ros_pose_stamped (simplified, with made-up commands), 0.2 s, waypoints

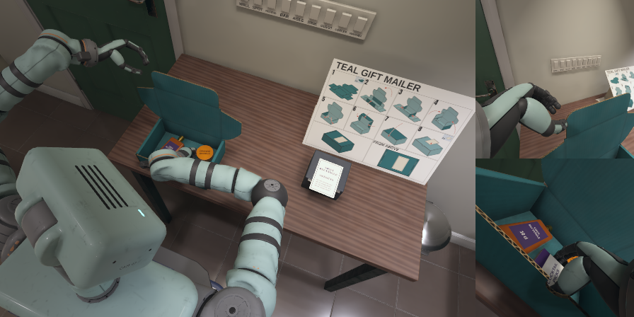R 465 96 815, 0 1 -100, 100 -1 0, 63, tips 13 2 105, 18 77 105, 3 77 105. L 567 238 1104, 12 -71 -70, -98 0 -17, 21, tips 13 -23 104, 18 -56 105, 3 -57 105. Base. Camera 91 -223 1686, 46 17 -87, 38 -93 2
right_pose: {position: {x: 0.4648, y: 0.0957, z: 0.8147}, orientation: {x: -0.709, y: -0.705, z: -0.003, w: 0.001}}
right_gripper: {position: 0.0628}
right_thumb: {thumb_x: 0.0126, thumb_y: 0.0018, thumb_z: 0.1046}
right_index: {index_x: 0.0182, index_y: 0.0769, index_z: 0.1053}
right_middle: {middle_x: 0.0032, middle_y: 0.0774, middle_z: 0.1049}
left_pose: {position: {x: 0.5666, y: 0.2385, z: 1.1043}, orientation: {x: 0.627, y: -0.675, z: 0.326, w: 0.213}}
left_gripper: {position: 0.0209}
left_thumb: {thumb_x: 0.0129, thumb_y: -0.0231, thumb_z: 0.1038}
left_index: {index_x: 0.0178, index_y: -0.0564, index_z: 0.1046}
left_middle: {middle_x: 0.0032, middle_y: -0.0569, middle_z: 0.1051}
base: {forward: 0.0000, left: 0.0000, turn_left: 0.000}

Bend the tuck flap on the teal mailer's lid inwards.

right_pose: {position: {x: 0.4651, y: 0.0954, z: 0.8070}, orientation: {x: -0.709, y: -0.705, z: -0.003, w: 0.002}}
right_gripper: {position: 0.0630}
right_thumb: {thumb_x: 0.0128, thumb_y: 0.0017, thumb_z: 0.1046}
right_index: {index_x: 0.0181, index_y: 0.0776, index_z: 0.1052}
right_middle: {middle_x: 0.0032, middle_y: 0.0778, middle_z: 0.1051}
left_pose: {position: {x: 0.5663, y: 0.2115, z: 1.0953}, orientation: {x: 0.626, y: -0.675, z: 0.326, w: 0.213}}
left_gripper: {position: 0.0122}
left_thumb: {thumb_x: 0.0138, thumb_y: -0.0318, thumb_z: 0.1019}
left_index: {index_x: 0.0173, index_y: -0.0511, index_z: 0.1042}
left_middle: {middle_x: 0.0032, middle_y: -0.0540, middle_z: 0.1046}
base: {forward: -0.0001, left: 0.0001, turn_left: 0.000}
